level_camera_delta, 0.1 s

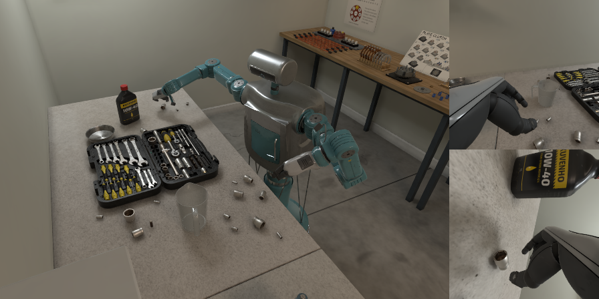R -381 892 1798, 5 71 70, -100 1 6, 28, tips 15 17 124, 15 77 125, 6 44 74. L 186 665 815, -35 79 50, 82 0 58, 17, tips 15 -24 124, 15 -70 126, 7 -43 74. Base. Camera 1807, 0 57 82, 100 -1 0

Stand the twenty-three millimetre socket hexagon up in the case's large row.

R500523499500503500499t500500500i500500500m500500500 L500500500500500500499t500500500i500501500m500500500
